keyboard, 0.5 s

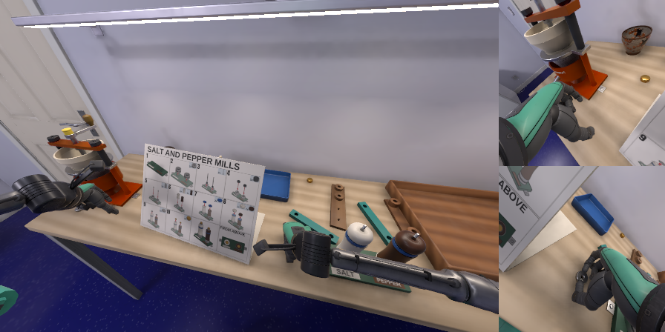R 108 512 254, 0 100 0, 5 0 100, 11, tips 18 28 107, 18 64 108, 7 44 65, -10 40 58, -21 40 52. L -467 428 361, 19 96 21, 74 0 -67, 39, tips 15 -9 124, 15 -84 126, 6 -43 74, -10 -40 66, -21 -40 59. Base. Camera 508, -1 60 80, 100 2 0

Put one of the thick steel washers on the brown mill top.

R> d31 r68 s5 q5 x11 middle 0 1 -1 ring 0 1 -1 little -1 1 -1 L> x1
